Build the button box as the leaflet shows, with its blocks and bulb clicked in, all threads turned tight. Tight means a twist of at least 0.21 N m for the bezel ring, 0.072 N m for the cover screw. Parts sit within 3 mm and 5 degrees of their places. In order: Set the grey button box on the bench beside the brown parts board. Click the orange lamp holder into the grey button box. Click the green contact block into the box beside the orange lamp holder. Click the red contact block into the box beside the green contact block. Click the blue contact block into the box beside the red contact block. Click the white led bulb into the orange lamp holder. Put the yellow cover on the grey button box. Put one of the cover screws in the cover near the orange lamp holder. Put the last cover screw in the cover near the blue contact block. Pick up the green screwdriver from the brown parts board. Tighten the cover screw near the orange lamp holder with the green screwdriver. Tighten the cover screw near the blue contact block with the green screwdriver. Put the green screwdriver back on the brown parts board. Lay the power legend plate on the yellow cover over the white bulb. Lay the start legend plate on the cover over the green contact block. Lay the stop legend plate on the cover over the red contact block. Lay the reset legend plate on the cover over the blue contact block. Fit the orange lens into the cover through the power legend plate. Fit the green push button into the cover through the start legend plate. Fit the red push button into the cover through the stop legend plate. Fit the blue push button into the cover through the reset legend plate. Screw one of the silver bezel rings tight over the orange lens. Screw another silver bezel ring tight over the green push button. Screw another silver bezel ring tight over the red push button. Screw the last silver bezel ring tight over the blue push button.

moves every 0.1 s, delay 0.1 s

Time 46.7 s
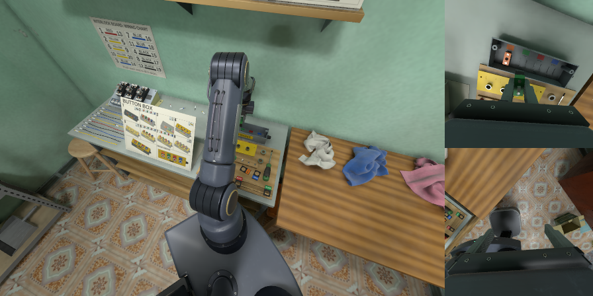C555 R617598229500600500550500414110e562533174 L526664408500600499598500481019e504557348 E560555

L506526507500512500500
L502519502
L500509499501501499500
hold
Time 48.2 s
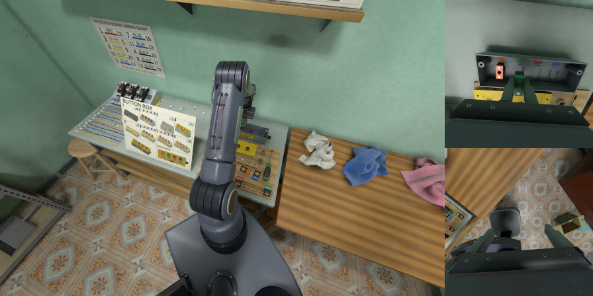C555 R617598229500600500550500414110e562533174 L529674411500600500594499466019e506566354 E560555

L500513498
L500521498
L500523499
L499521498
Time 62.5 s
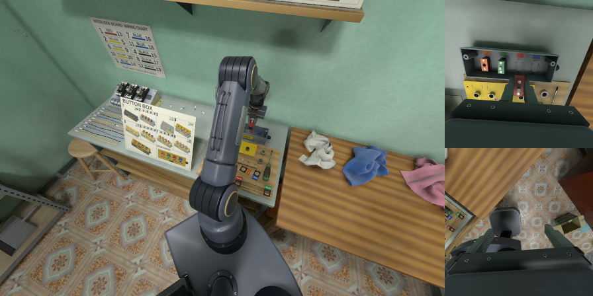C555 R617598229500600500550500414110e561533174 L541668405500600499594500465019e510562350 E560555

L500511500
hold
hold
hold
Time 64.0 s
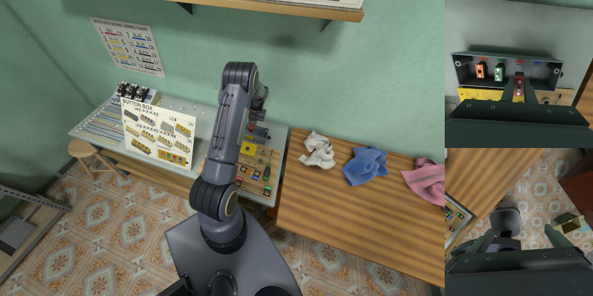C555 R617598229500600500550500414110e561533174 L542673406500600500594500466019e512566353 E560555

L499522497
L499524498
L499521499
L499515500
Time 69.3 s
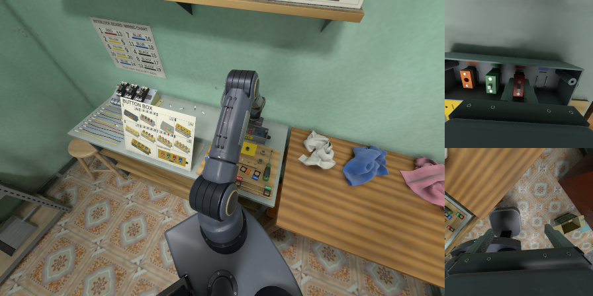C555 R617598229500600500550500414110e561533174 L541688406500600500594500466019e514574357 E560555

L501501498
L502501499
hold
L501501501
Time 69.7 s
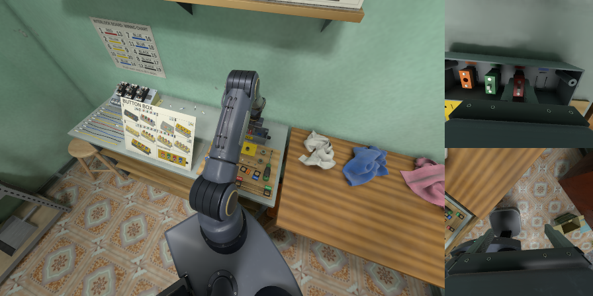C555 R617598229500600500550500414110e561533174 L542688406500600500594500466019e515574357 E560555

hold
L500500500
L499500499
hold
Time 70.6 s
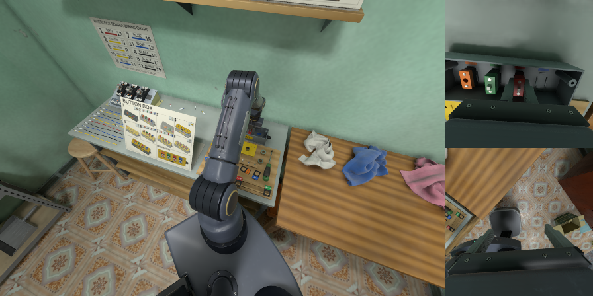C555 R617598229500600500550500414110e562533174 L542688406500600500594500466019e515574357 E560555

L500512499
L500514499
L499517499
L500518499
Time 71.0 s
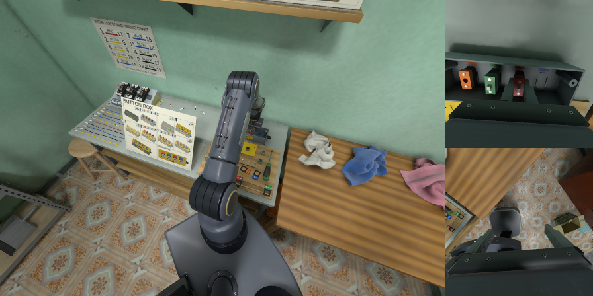C555 R617598230500600500550500414110e562533175 L542688407500600500594500466019e515575358 E560555

hold
L500519499
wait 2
L500504501
L500505500
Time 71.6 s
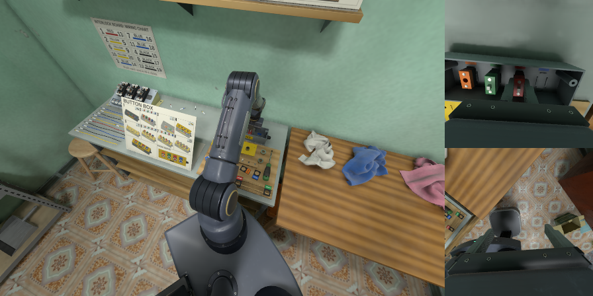C555 R617598230500600500550500414110e562533176 L542688407500600500594500466019e515575359 E560555

L500502499
L500499498
hold
hold
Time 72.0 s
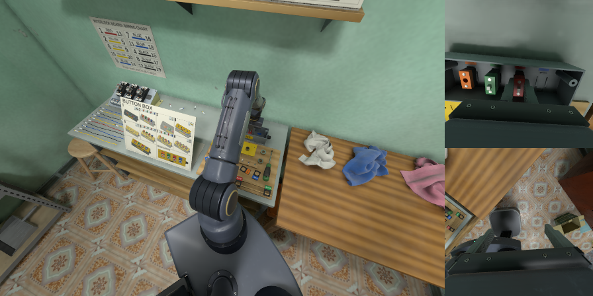C555 R617598229500600500550500414110e562533174 L542688406500600500594500467019e515574357 E560555

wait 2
L500498498
L499497498
L499497499
hold
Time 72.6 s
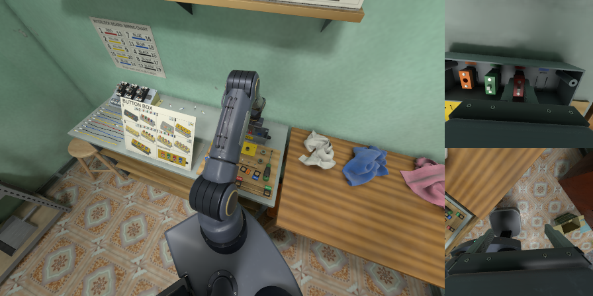C555 R617598229500600500550500414110e561533174 L542688406500600500594500466019e515574357 E560555

hold
L500499499
hold
hold
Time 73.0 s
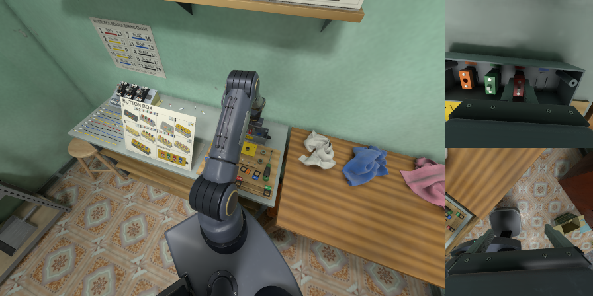C555 R617598229500600500550500414110e561533174 L542688406500600500594500466019e515574357 E560555

hold
L500499499500500500500
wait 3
L500499499500500500513
hold
hold
L499499499
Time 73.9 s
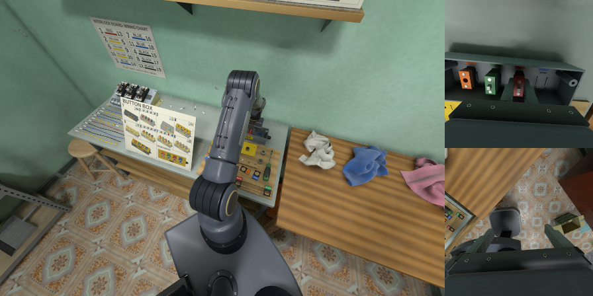C555 R617598229500600500550500414110e561533174 L542688406500600500594500466020e515574357 E560555

hold
hold
hold
L499489499
L499477499
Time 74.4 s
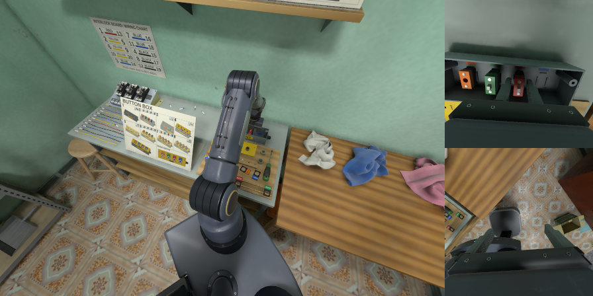C555 R617598229500600500550500414110e561533174 L542688406500600500594500466032e515574357 E560555

L499461500
L497451498500501500500
L488448490500504500500
L476452481500509500504
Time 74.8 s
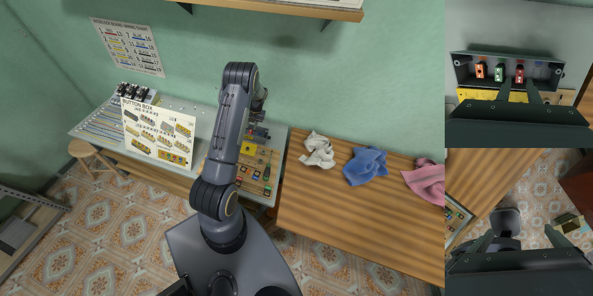C555 R617598229500600500550500414110e561533174 L541672405500600500594500465032e512566353 E560555

L462470471500515500500
L452487463499518500500
L448497460499520500500
L447499459500520500500
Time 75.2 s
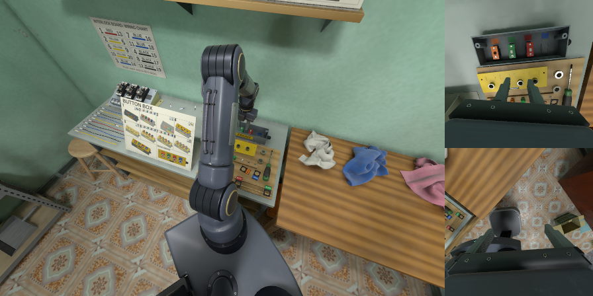C555 R617598229500600500550500414110e562533174 L525661393500600500584500446036e500551343 E560555

L446499458500521500500
L446499458500521500500
L447499459499521500500
L447501459499520501500
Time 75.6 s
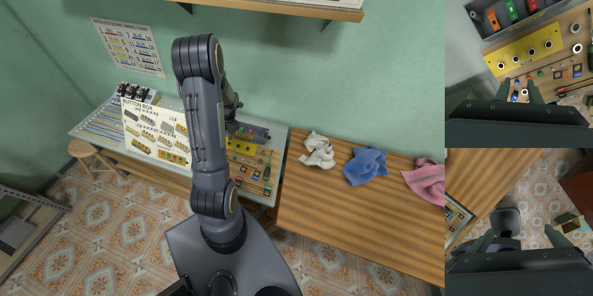C555 R617598229500600500550500414110e562533174 L503661376501600500565500424036e487542332 E560555

L450506462500519501500
L457512467500517500500
L469523476500512500500
L483530486500507500500
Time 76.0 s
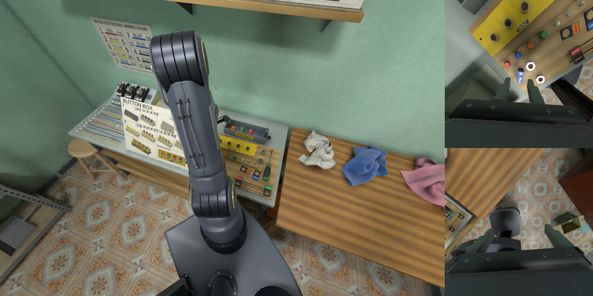C555 R617598229500600500550500414110e562533175 L484665362501600500543500410036e480538323 E560555

L494529495
L498523498
L499512500
hold
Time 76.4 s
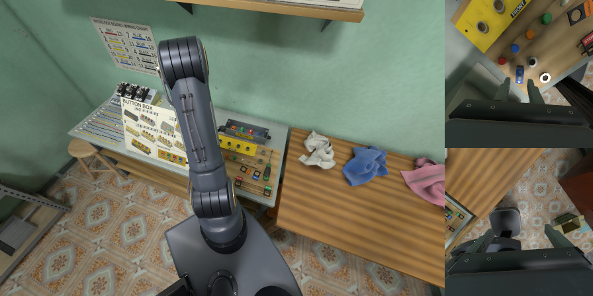C555 R617598229500600500550500414110e562533174 L481676360500600500540500408036e480543332 E560555

hold
hold
L500499499
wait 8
L501506498
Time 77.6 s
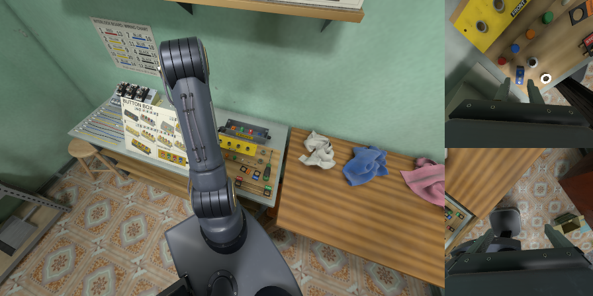C555 R617598229500600500550500414110e562533174 L481676360500600500540500408036e480544333 E560555

L502513497
L501519498
L500521499
L499520499
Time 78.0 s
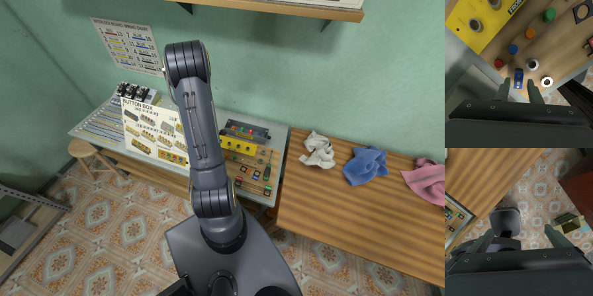C555 R617598229500600500550500414110e562533174 L482682359500600500540500408036e480547337 E560555

L499515499
L500507500
L500502500
L500500499500501500500
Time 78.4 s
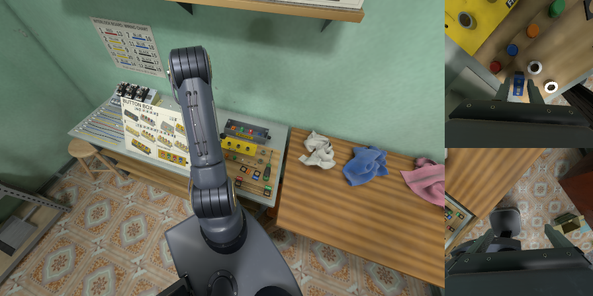C555 R617598229500600500550500414110e562533174 L482687359500600500540500408036e480552343 E560555

L499499499500501500464
L500499499500500500500
hold
hold
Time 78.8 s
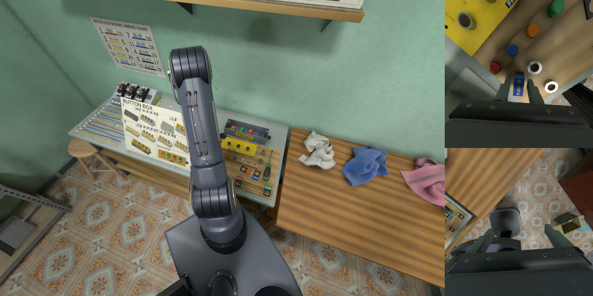C555 R617598229500600500550500414110e562533174 L482687359500600500539500408028e480552343 E560555

hold
hold
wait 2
L499489500
L499477500
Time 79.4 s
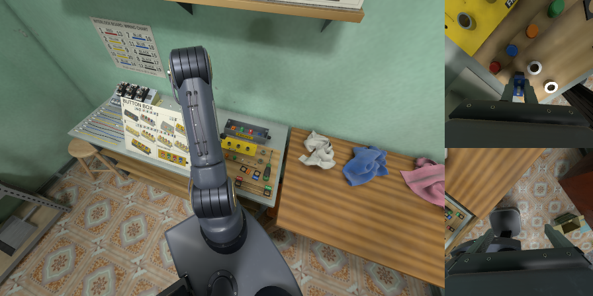C555 R617598229500600500550500414110e562533174 L482688359500600500540500408019e481552343 E560555

L500461499
L503451500500499500500
L515449508500495500500
L530457517500490500500
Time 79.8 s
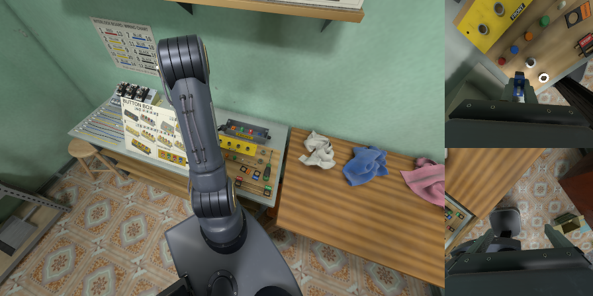C555 R617598229500600500550500414110e562533174 L483671360500600500541500409019e480542330 E560555

L546472526499485500500
L555489531499483500500
L560498534500481500500
L560500535501480500500
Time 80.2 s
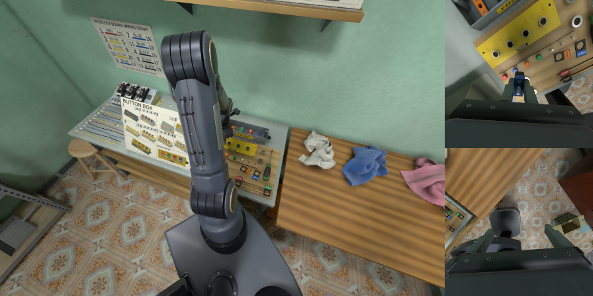C555 R617598229500600500550500414110e562533175 L499661369500600499556500417019e484539326 E560555

L558500533501480499500
L560500533500480499500e529520526
L559500533500481499500
L558500533501481500500
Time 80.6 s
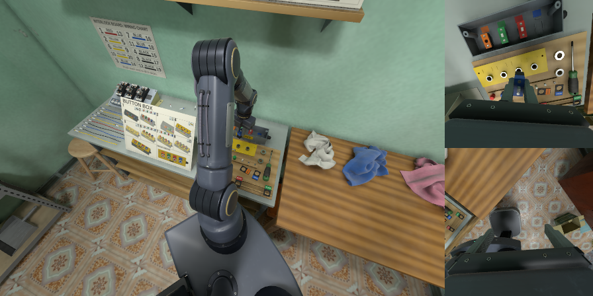C555 R617598229500600500550500414110e562533174 L527661385500600499579500439019e496546337 E560555

L557501532501481500500
L552505529501483500500
L541516523501487499500
L526526515501491499500
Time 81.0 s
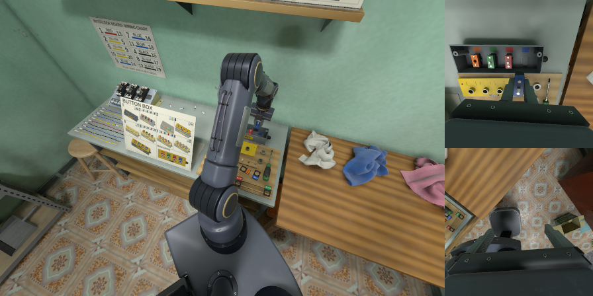C555 R617598229500600500550500414110e561533174 L547662397499600499591500459019e511557346 E560555

L512527508
L503521502
L499512500
L499504499500500500500
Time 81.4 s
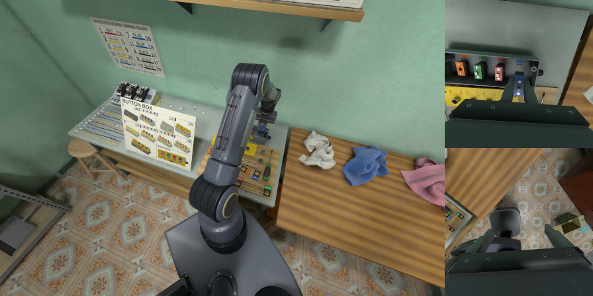C555 R617598229500600500550500414110e561533174 L555673401500600500594500466019e518566350 E560555

hold
hold
L499499499
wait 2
L499506498
L499513497
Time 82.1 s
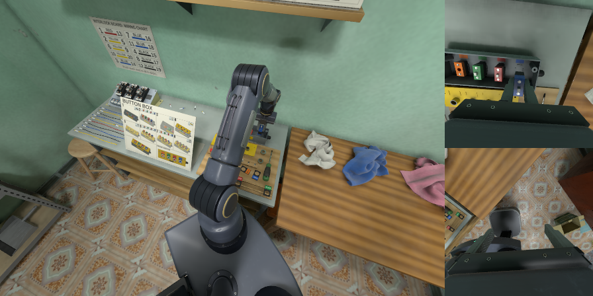C555 R617598229500600500550500414110e561533174 L555674401500600500594500466019e519566351 E560555

L499521497
L499524499
L500521499
L500515499
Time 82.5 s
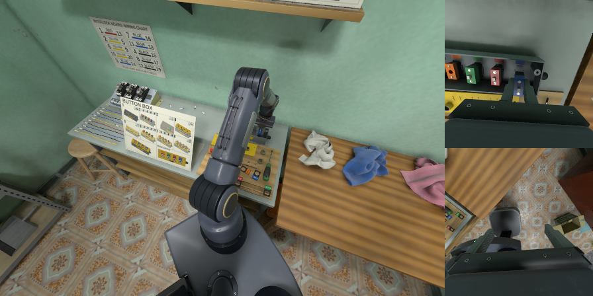C555 R617598229500600500550500414110e561533174 L554682401500600500594500466019e520571353 E560555

L500508499
L499504499
L499501500
L499501500
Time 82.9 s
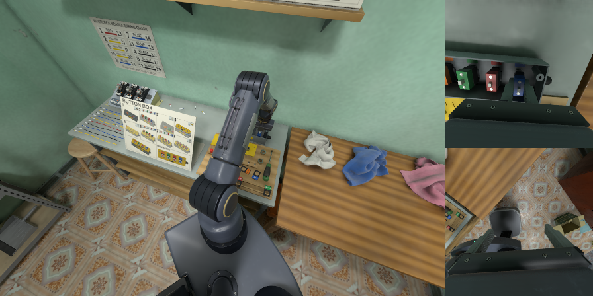C555 R617598229500600500550500414110e561533174 L554686401500600500594500466019e522573354 E560555

L500503499
L500503499
L500503499
hold
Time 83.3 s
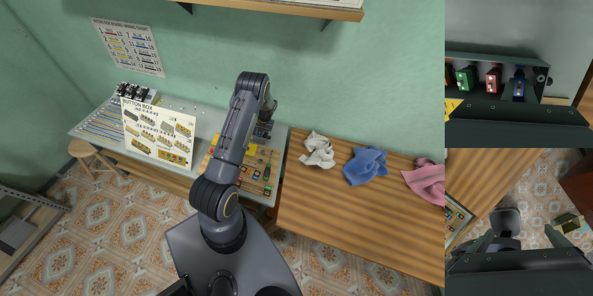C555 R617598229500600500550500414110e561533174 L554687401500600500594500466019e522574355 E560555

hold
L500502499
L501501500
hold
L500500500
L498499499
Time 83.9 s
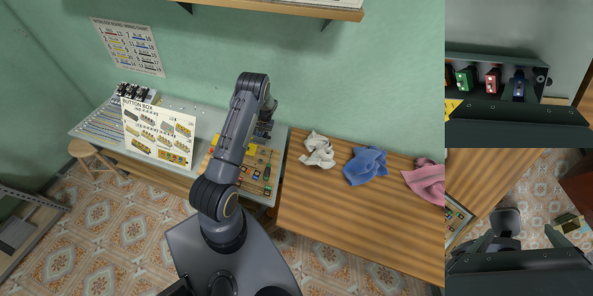C555 R617598229500600500550500414110e562533174 L555687401500600500594500466019e522575355 E560555

L498498498
L498499498
L499500497
L500501497
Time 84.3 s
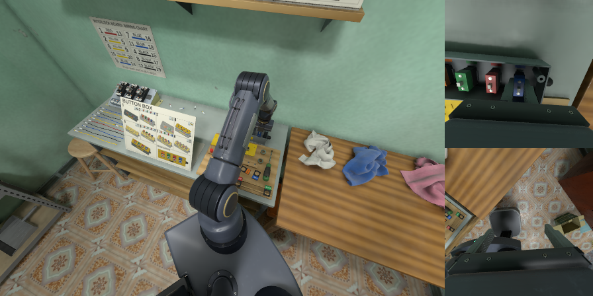C555 R617598229500600500550500414110e561533174 L554687401500600500594500466019e522574354 E560555

hold
L501500499
L501500499
L501501500
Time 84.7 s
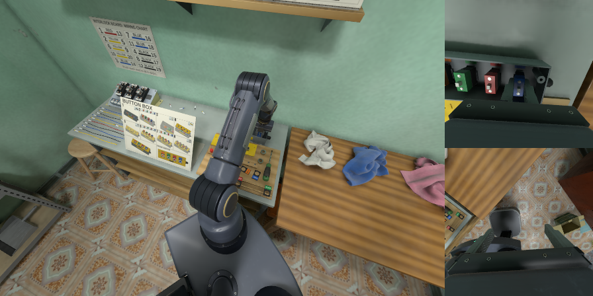C555 R617598229500600500550500414110e561533174 L554688400500600500594500466019e522574354 E560555

L501501501
hold
L500500500
L499500499
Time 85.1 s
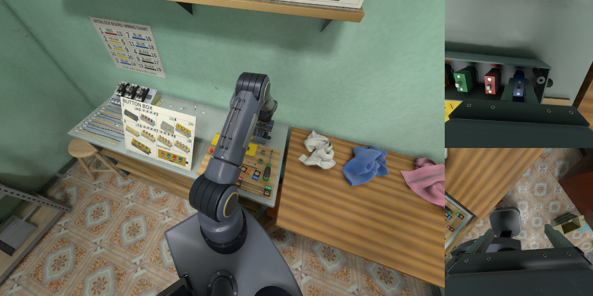C555 R617598229500600500550500414110e562533174 L555688401500600500594500466019e522575355 E560555

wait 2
L499502499
L499504499
L500507499
L500510499
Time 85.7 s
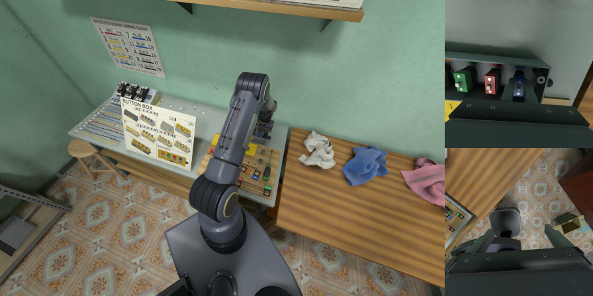C555 R617598229500600500550500414110e561533174 L555688401500600500594500466019e522575355 E560555

L499513499
L499516499
L499518499
L500518499
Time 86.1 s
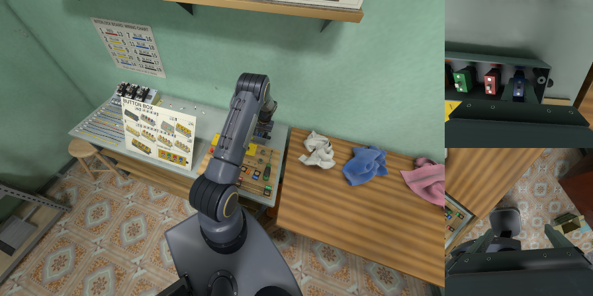C555 R617598230500600500550500414110e562533175 L555688402500600500594500466019e523575356 E560555

L500519499
hold
hold
L500504500
L500505499
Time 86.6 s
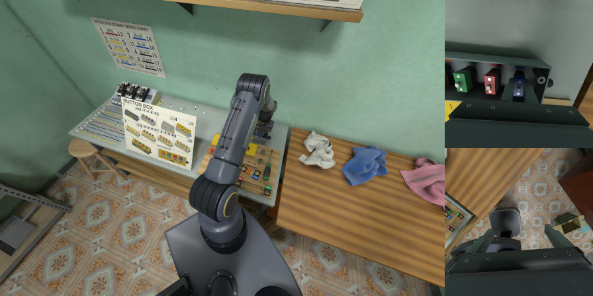C555 R618598230500600500550500414110e562533176 L555688402500600500594500466019e523576356 E560555

L500503499
L499499498
hold
hold
